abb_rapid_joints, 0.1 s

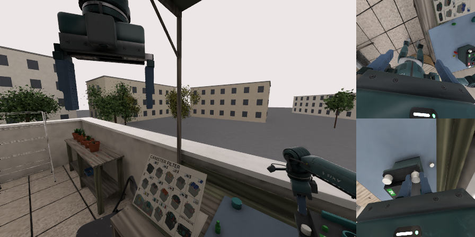R joints 58 82 -51 77 -103 103 -43, 373 -610 198, -14 -10 -98, 58 -82 0, 22. L joints 165 -3 -134 56 -10 111 -138, 352 20 607, 0 0 -100, 0 -100 0, 110. Torso joints 479. Base. Camera 118 -27 608, 95 -29 -14, -29 -96 0
T_ROB_R: MoveAbsJ [57.7,81.7,-50.6,76.8,-103.0,103.4,-43.0], vmax, fine, tool0;
T_ROB_R: g_MoveTo 21.7;
T_ROB_L: MoveAbsJ [164.7,-2.9,-134.3,55.7,-9.6,111.0,-138.4], vmax, fine, tool0;
T_ROB_L: g_MoveTo 110.0;
Set_torso [479.0];
Set_base [0.0,0.0,0.0];

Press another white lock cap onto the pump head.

T_ROB_R: MoveAbsJ [56.2,81.8,-51.2,76.8,-102.6,101.3,-42.8], vmax, fine, tool0;
T_ROB_R: g_MoveTo 0.5;
